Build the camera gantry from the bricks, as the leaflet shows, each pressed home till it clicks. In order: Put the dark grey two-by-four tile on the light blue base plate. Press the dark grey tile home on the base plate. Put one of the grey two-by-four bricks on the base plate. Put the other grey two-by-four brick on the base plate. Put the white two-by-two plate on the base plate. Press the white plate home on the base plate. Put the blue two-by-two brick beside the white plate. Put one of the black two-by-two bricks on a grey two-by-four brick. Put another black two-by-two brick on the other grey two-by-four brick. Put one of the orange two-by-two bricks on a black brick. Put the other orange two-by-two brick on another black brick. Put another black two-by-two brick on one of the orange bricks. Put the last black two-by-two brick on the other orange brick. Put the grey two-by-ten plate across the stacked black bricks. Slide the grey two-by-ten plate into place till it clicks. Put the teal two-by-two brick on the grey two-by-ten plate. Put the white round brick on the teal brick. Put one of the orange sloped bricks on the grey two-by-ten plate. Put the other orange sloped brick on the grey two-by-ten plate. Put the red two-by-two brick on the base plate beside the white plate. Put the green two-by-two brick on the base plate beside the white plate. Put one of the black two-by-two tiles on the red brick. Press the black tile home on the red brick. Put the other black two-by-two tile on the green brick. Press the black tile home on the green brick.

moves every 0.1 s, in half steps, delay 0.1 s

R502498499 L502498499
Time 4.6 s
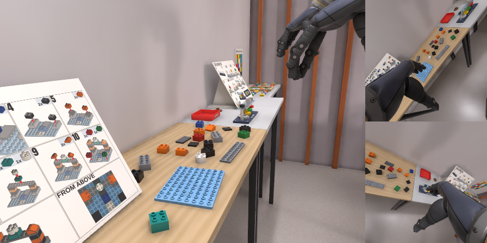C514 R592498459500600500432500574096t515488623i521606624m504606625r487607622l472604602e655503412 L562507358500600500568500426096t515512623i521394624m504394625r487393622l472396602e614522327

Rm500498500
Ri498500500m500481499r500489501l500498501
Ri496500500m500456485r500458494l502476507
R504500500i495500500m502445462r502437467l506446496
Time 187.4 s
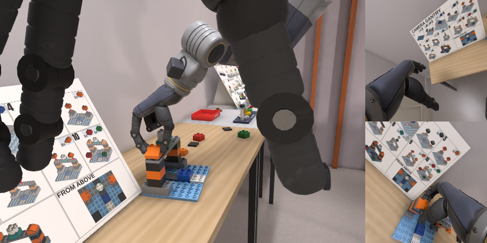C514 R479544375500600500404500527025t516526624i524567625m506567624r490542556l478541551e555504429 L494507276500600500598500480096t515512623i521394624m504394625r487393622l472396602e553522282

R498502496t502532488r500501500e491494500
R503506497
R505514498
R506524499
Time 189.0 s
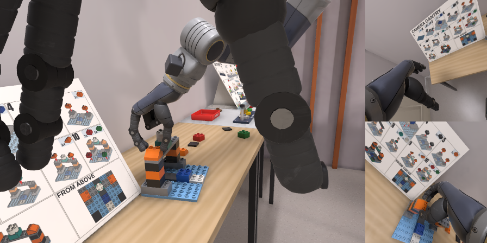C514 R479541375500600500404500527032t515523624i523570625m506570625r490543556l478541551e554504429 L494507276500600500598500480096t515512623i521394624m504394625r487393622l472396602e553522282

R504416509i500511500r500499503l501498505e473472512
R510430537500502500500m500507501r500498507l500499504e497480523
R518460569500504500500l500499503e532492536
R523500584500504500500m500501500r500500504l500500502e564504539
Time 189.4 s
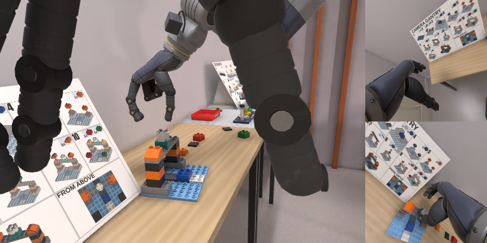C514 R480526381499600500404499528054t515512624i523581625m506581625r490541562l478540555e550499433 L494507276500600500598500480096t515512623i521394624m504394625r487393622l472396602e553522282

R524532588500504500500r500500502e583512533
R523548589500504500500r500500502l501500502e590516523
R521554585500504500500e587512518
R522556582500504500500l501500502e581506514
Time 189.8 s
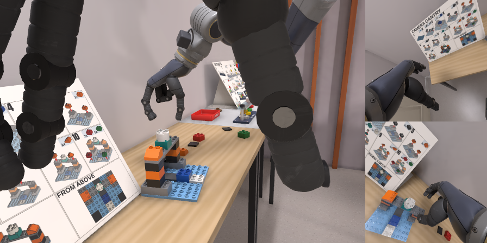C514 R485535402499600500405499531055t515511624i523581625m506582625r490541565l478539558e572502441 L494507276500600500598500480096t515512623i521394624m504394625r487393622l472396602e553522282

R523554584500504500500
R523554584500504500500
R521556580500504500500
R520558572502504499500
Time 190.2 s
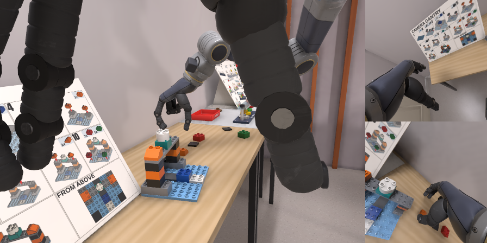C514 R489546419500600500406500534055t515511624i523581625m506582625r490541566l479540559e585502443 L494507276500600500598500480096t515512623i521394624m504394625r487393622l472396602e553522282

R516556559e530494504
R510544537500502500500
R506532517
R502518504
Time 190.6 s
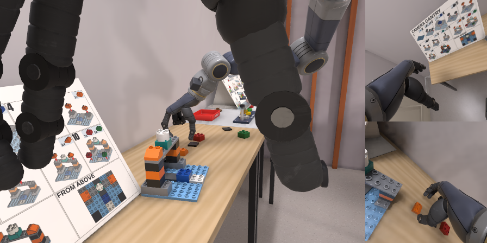C514 R492557430500600500407500536055t515511624i523581625m506582625r490541566l479540559e592501443 L494507276500600500598500480096t515512623i521394624m504394625r487393622l472396602e553522282

R502508499
hold
R502500499
hold
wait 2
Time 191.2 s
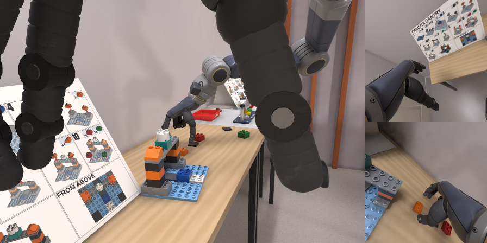C514 R492559430500600500407500536055t515511624i523581625m506582625r490541566l479540559e593502442 L494507276500600500598500480096t515512623i521394624m504394625r487393622l472396602e553522282

R503516497t500506500i500495500m500495500
R505532496500502500500
R505536496i500495500
R504532498t500504500i500495500m500496500
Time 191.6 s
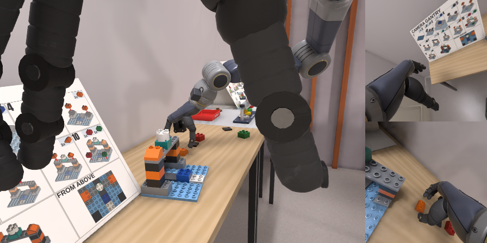C514 R492564430500600500407500536046t515516624i523577625m506578625r490541566l479540559e593503440 L494507276500600500598500480096t515512623i521394624m504394625r487393622l472396602e553522282

R502518499t500504500i500495500m500496500
Ri500495500m500496500
Rt500503500i500495500m500496500
Rt500503500i500495500m500496500
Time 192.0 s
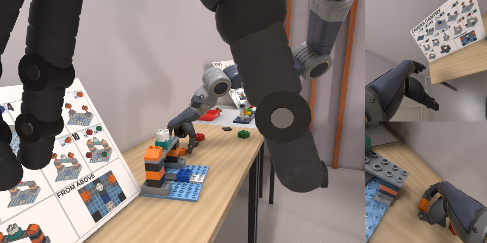C514 R492567430500600500407500536037t515520624i523571625m506573625r490541566l479540559e593505439 L494507276500600500598500480096t515512623i521394624m504394625r487393622l472396602e553522282

Rt500503500i500495500m500496500
Rt500503500i500495500m500496500
Rt500504500i500495500m500496500
R502496499t500499500i500501500m500496500
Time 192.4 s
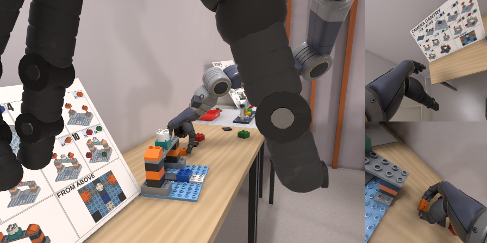C514 R492567430500600500407500536030t515522624i523566626m506568625r490541566l479540559e593505439 L494507276500600500598500480096t515512623i521394624m504394625r487393622l472396602e553522282

R502480499m500496500
R501460497t501513497i499492498m500496498r500500499
R501440493t502528492i499485496m500491496r500500497l500500498e494482520
R499426483500498500500t503537487i498481494m499486494
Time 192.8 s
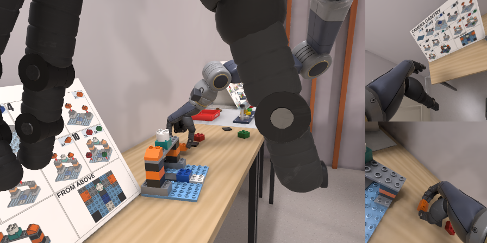C514 R492561429500600500407500537027t515523624i523565625m506566625r490541565l479540559e593504440 L494507276500600500598500480096t515512623i521394624m504394625r487393622l472396602e553522282

R494424463500496500500m499485494r500500497l501500497
R490432443500492500500i497481493r500500497
R487442431500492500500m500484493l501501498
R486450425500492500500t505534487r500500497l500500498e446498502
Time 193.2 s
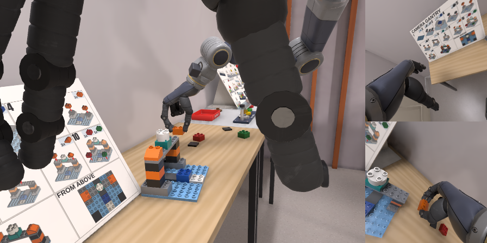C514 R490545420500600500406500533025t514525624i524565626m506566625r490540561l479540556e589501443 L494507276500600500598500480096t515512623i521394624m504394625r487393622l472396602e553522282

R487464427500492500500e445498499
R488480435500492500500r500501497l500500498
R494500457500494500500
R497512479
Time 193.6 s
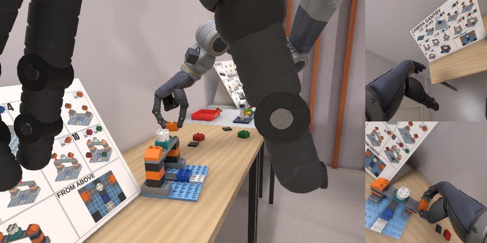C514 R487539405500600500404500527025t515525624i524565626m507566625r490541558l479540553e577502442 L494507276500600500598500480096t515512623i521394624m504394625r487393622l472396602e553522282

R501514493r500501498l500501498
R502508499
hold
hold
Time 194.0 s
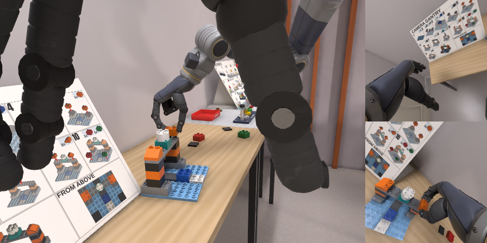C514 R487542404500600500404500527025t515525624i524565626m507566625r490542556l478541551e577503441 L494507276500600500598500480096t515512623i521394624m504394625r487393622l472396602e553522282

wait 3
R500504500500502500500
R497510499500506500500
R496510500
R496508502
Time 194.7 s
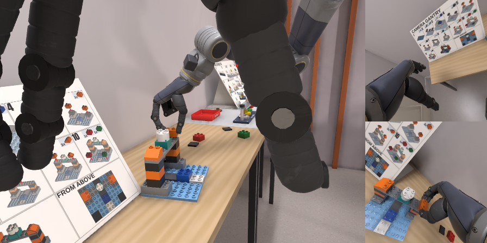C514 R486543404500600500404500529025t515525624i524565626m507566625r490542556l478541551e577504440 L494507276500600500598500480096t515512623i521394624m504394625r487393622l472396602e553522282

R501504502
R507504501
R508504499
R508504494
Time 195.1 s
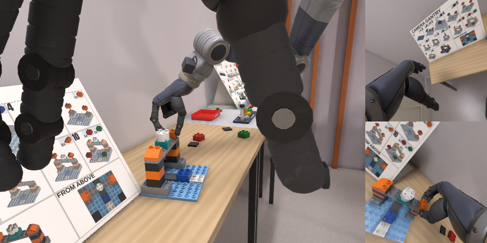C514 R486544404499600500404499529025t515525624i524565626m507566625r490542556l478541551e577504440 L494507276500600500598500480096t515512623i521394624m504394625r487393622l472396602e553522282

R503504492t506534487r499501500l500501500
R498502495
R497502499
R497502503
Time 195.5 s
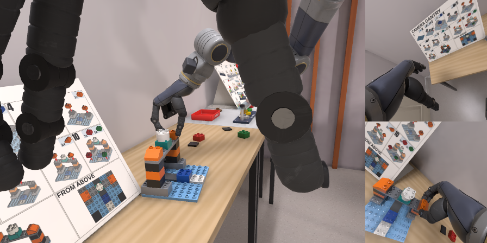C514 R486544403500600500404500529025t516525624i524565626m507566625r490543556l478542551e577504439 L494507276500600500598500480096t515512623i521394624m504394625r487393622l472396602e553522282

R502504504
R505506502
R505516502
R504524500
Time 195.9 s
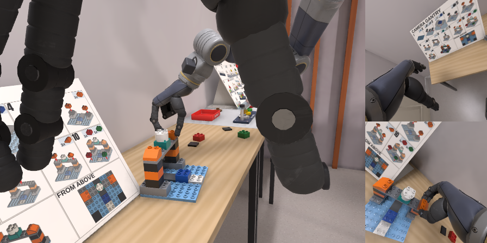C514 R486544404499600500404499529025t516525624i524565626m507566625r489543556l478542551e577504439 L494507276500600500598500480096t515512623i521394624m504394625r487393622l472396602e553522282

R504522500
Rt503534487
R504520500
hold
